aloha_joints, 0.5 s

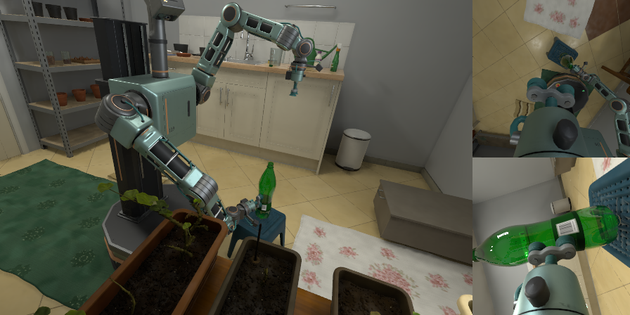R joints 53 -8 26 51 -64 15 -1, 474 165 385, 43 90 -2, -1 -2 -100, 0. L joints 161 12 7 94 33 -65 -27, 525 320 891, 0 0 -100, 0 -100 0, 40. Torso joints 356. Camera 669 -770 1088, -31 84 -45, 92 37 7
[2.812, 0.204, 0.123, 1.633, 0.575, -1.134, -0.480, 1.00, 0.933, -0.132, 0.456, 0.889, -1.119, 0.266, -0.015, 0.00, 0.356]

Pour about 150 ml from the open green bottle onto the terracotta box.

[2.813, 0.204, 0.124, 1.635, 0.576, -1.132, -0.479, 1.00, 1.391, -0.028, 0.324, 1.312, -1.144, 0.070, 0.071, 0.00, 0.356]
